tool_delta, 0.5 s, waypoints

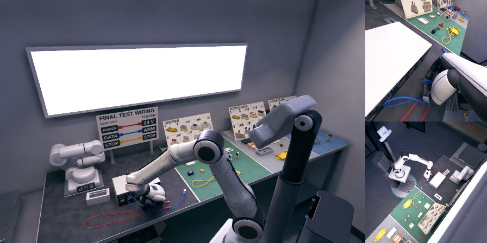R -165 920 848, -22 97 7, 79 14 60, 6, tips 24 47 155, 25 88 157, 9 62 106, -14 57 94, -31 56 85. Base. Camera 921, 1 42 91, 100 -2 0

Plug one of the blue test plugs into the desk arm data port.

R500497506485503495494t500504500i500494499m500500500r500500500l500500500 B500500500
